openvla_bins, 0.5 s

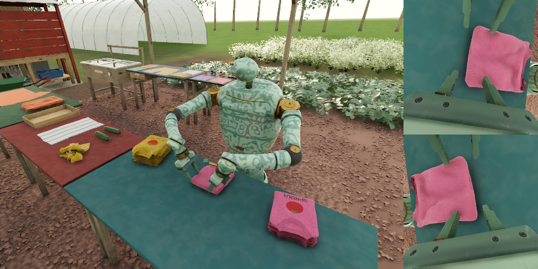R -43 217 1116, 41 86 31, -56 50 -66, 54. L 61 249 1045, -26 63 73, 61 -48 63, 56. Base. Camera 786, -2 -88 -48

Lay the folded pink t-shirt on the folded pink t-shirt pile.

128 136 133 128 128 128 124 128 136 132 128 128 128 129 128 128 128
